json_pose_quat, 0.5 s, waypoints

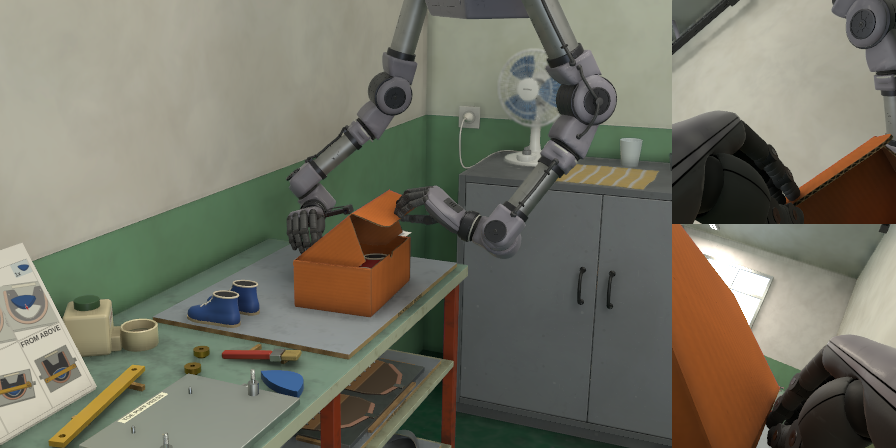R 347 -73 104, 11 73 -67, 42 58 70, 0, tips 15 41 124, 21 51 125, 5 50 125, -11 51 122, -29 52 109. L 172 57 208, 72 -60 -36, -27 23 -93, 5, tips 15 -37 125, 21 -56 125, 5 -58 126, -11 -55 122, -29 -50 109. Base. Camera 720 1814 686, -21 -94 -26, -97 22 -1
{"right": {"position": [0.347, -0.073, 0.104], "rotation": [0.037, -0.222, -0.888, -0.402], "gripper": 0.000, "thumb": [0.015, 0.041, 0.124], "index": [0.021, 0.051, 0.125], "middle": [0.005, 0.050, 0.125], "ring": [-0.011, 0.051, 0.122], "little": [-0.029, 0.052, 0.109]}, "left": {"position": [0.172, 0.057, 0.208], "rotation": [0.240, -0.348, 0.746, -0.514], "gripper": 0.005, "thumb": [0.015, -0.037, 0.125], "index": [0.021, -0.056, 0.125], "middle": [0.005, -0.058, 0.126], "ring": [-0.011, -0.055, 0.122], "little": [-0.029, -0.050, 0.109]}, "base": [0.000, 0.000, 0.000]}

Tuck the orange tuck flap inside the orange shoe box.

{"right": {"position": [0.345, -0.072, 0.104], "rotation": [0.039, -0.221, -0.888, -0.402], "thumb": [0.015, 0.045, 0.123], "index": [0.021, 0.049, 0.125], "middle": [0.005, 0.049, 0.125], "ring": [-0.012, 0.051, 0.122]}, "left": {"position": [0.186, 0.046, 0.180], "rotation": [0.235, -0.350, 0.749, -0.512], "gripper": 0.000, "thumb": [0.016, -0.045, 0.123], "index": [0.021, -0.054, 0.125], "middle": [0.005, -0.055, 0.126], "ring": [-0.012, -0.054, 0.121], "little": [-0.027, -0.049, 0.108]}}
